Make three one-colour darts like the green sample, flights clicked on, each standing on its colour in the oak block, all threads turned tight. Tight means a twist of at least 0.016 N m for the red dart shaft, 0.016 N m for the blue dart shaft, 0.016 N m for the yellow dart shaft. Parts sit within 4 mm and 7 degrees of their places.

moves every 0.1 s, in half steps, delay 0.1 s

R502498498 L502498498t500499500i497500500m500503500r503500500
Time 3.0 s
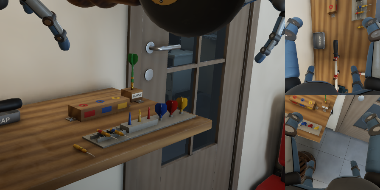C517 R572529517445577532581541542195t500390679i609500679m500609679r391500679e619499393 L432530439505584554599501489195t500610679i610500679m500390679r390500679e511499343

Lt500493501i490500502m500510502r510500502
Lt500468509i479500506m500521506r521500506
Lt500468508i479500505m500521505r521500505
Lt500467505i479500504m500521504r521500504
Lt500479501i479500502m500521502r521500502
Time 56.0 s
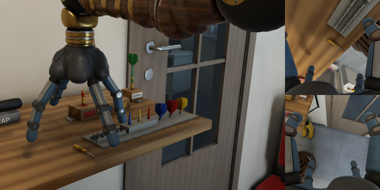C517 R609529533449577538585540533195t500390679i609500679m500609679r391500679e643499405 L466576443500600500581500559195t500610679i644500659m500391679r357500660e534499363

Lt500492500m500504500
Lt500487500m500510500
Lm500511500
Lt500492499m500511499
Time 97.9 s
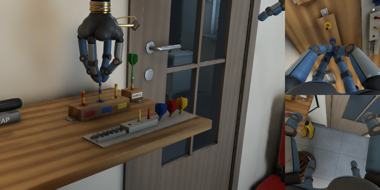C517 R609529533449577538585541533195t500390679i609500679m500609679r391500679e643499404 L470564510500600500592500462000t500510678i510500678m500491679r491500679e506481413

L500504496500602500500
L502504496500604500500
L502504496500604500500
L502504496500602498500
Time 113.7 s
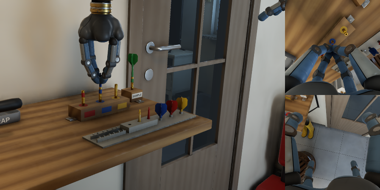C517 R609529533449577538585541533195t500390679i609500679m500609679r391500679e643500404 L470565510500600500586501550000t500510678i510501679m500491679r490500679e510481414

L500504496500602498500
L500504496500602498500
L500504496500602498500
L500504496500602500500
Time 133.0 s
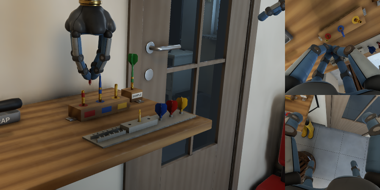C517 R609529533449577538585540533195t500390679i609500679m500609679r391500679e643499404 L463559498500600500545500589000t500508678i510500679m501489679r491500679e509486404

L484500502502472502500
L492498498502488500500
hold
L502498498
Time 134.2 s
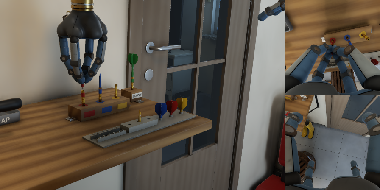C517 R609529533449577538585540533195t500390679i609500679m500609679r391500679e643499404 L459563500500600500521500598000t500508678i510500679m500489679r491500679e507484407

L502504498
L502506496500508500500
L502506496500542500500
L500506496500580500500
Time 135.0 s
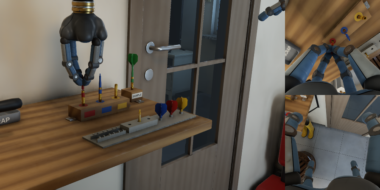C517 R609529533449577538585541533195t500390679i609500679m500609679r391500679e643499404 L459564500499600500578500562000t500508678i510500678m500489679r491500679e505484406

L500506496500602498500e476494496
L500506498500600500500
L500506496500600500500
L500504496500602498500r529499478
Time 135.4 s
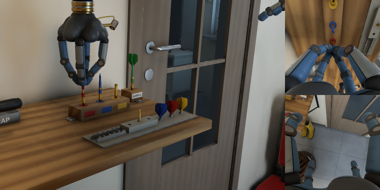C517 R609529533449577538585541533195t500390679i609500679m500609679r391500679e643499404 L459564500499600500600501491000t500509678i510500678m500490679r491500679e501484404

L500506498500602498500
L500506498500602500500
L500504498500602500500
L502504498500600500500
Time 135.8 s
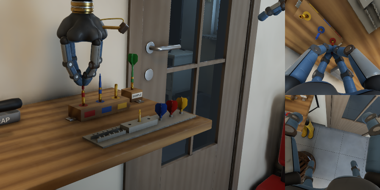C517 R609529533449577538585540533195t500390679i609500679m500609679r391500679e643499404 L459564500500600500565500424000t500509678i510500678m500490679r491500679e498483403

L502504498500600500500e474490496
L502504498500602500500
L500504496500602500500
L502504496500600498500
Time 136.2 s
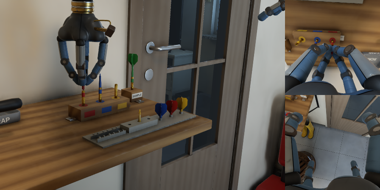C517 R609529533449577538585541533195t500390679i609500679m500609679r391500679e643499404 L459564500500600500494500400000t500509678i510500678m500490679r491500679e493482402

L502504496500600498500
L502504498500602500500
L502504498500602500500
L502504496500600500500
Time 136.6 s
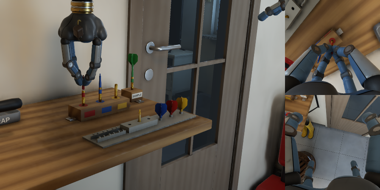C517 R609529533449577538585540533195t500390679i609500679m500609679r391500679e643499404 L459564500500600500427500432000t500509678i510500678m500489679r491500679e489480401

L502504496500600500500e472486498
L502504496500602500500
L502504496500602500500
L502504496500602498500
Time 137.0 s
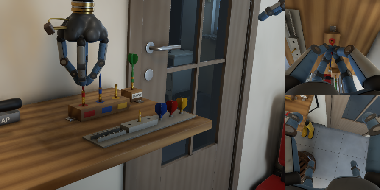C517 R609529533449577538585541533195t500390679i609500679m500609679r391500679e643500404 L459564500500600500400500501000t500509678i510500678m500490679r491500679e484478400

L502504496500600498500
L502504496500570500500
L502504496500530500500
hold
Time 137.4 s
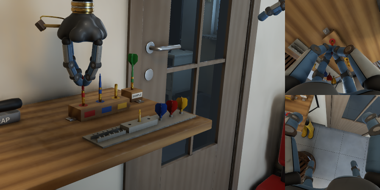C517 R609529533449577538585540533195t500390679i609500679m500609679r391500679e643500404 L459564500500600500422500563000t500509678i510500678m500489679r491500679e479475399

hold
L502502498t500488493i481499488m499520487r520499487
L502498496t500497498i495500497m500505497r505500497
Lt500501500i501500500m500499500r499500500
L504498498t500501500i501500500m500499500r499500500
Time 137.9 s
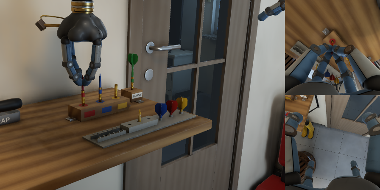C517 R609529533449577538585540533195t500390679i609500679m500609679r391500679e643500404 L459564500500600500424500566001t500510679i511500679m500488679r490500679e479475399

Lt500502499i501500499m500499499r499500499
L502498498500492500500t500502499i502500499m500498499r498500499
L502498496500456500500t500506499i506500499m500495499r494500499
L502498498500420500500t500505500i506500500m500494500r493500500
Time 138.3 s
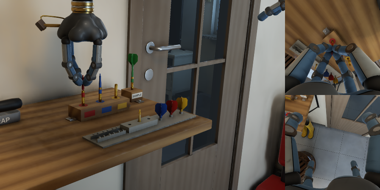C517 R609529533449577538585540533195t500390679i609500679m500609679r391500679e643500404 L459564500500600499420500560006t500512678i514500678m500486678r488500678e479475399

L502498498500402500500t500504501i503500501m500497501r495500501
L502498498500398502500r498500501
L502498498500398502500e518506508
L502498498500400500500
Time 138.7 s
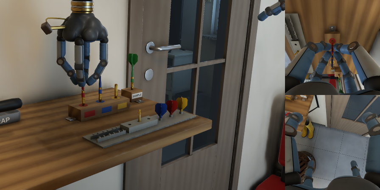C517 R609529533449577538585540533195t500390679i609500679m500609679r391500679e643500404 L459564500500600500400500490015t500517679i518500679m500482679r482500679e485478399

L502498498500400500500
L502500498500398500500
L502500498500398500500
L502498498500400500500
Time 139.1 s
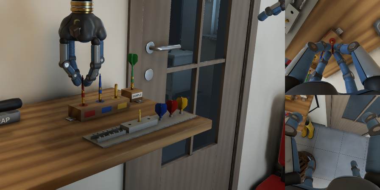C517 R609529533449577538585540533195t500390679i609500679m500609679r391500679e643499404 L459564499501600500436501423015t500517679i518500679m500482679r482500679e489480400

L500498498500400502500
L502498498498398502500
L502498498500398500500
L502498498500398500500
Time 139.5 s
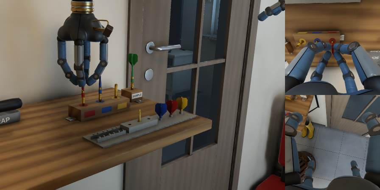C517 R609529533449577538585540533195t500390679i609500679m500609679r391500679e643499404 L459564500500600500508500400015t500517679i518500679m500482679r482500679e494482401

L502498498500400500500e510500510
L502498498500400500500
L500498498500398502500
L500498498500398500500
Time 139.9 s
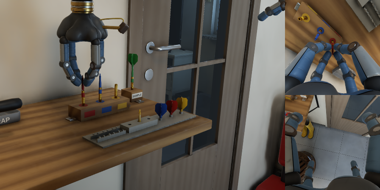C517 R609529533449577538585540533195t500390679i609500679m500609679r391500679e643499404 L459564499500600500575500434015t500517679i518500679m500482679r482500679e498483403

L500498498500400500500
L502498498500404500500
L502498498500404502500
L502498498500404502500
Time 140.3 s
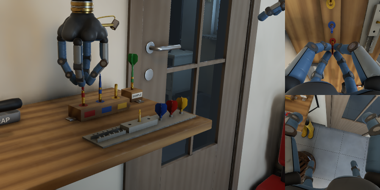C517 R609529533449577538585540533195t500390679i609500679m500609679r391500679e643499404 L459564500500600500600500504015t500517679i518500679m500482679r482500679e502484404

L502500498500404500500e506498508
L502498498500404500500
L500498496500404500500
L502498498500404500500
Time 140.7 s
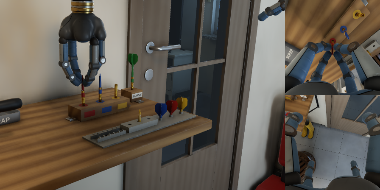C517 R609529533449577538585540533195t500390679i609500679m500609679r391500679e643500404 L459564500500600500571500570015t500517679i518500679m500482679r482500679e505484405

L500498498500428502500
L502498498500468502500
hold
L500498498
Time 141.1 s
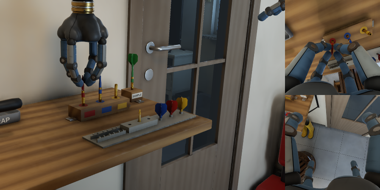C517 R609529533449577538585540533195t500390679i609500679m500609679r391500679e643500404 L459564499500600500536500593015t500517679i518500679m500482679r482500679e507485406

Lt500499500i499500500m500501500r501500500
Lt500495500i495500500m500506500r505500500
Lt500495500
Lt500495500i494500500m500506500r506500500
Lt500495499i494500499m500507499r506500499
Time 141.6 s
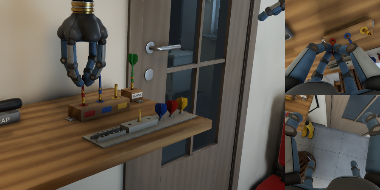C517 R609529533449577538585540533195t500390679i609500679m500609679r391500679e643500404 L459564500500600500537500593008t500513679i514500679m500486680r486500679e507485406

Lt500494499i494500499m500507499r506500499
Lt500498499i497500498m500503498r503500498
Lt500491495i487500492m500514491r513500492
Lt500484489i476500484m500525482r523500484
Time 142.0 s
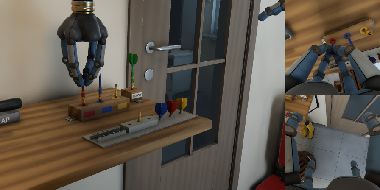C517 R609529533449577538585540533195t500390679i609500679m500609679r391500679e643500404 L459564500500600500537500593003t500511680i512500680m500489681r489500680e507485406

Lt500480486i471500479m500531478r529500479
Lm500530479r528500480
L502500498i472500480
L502504498r527500481
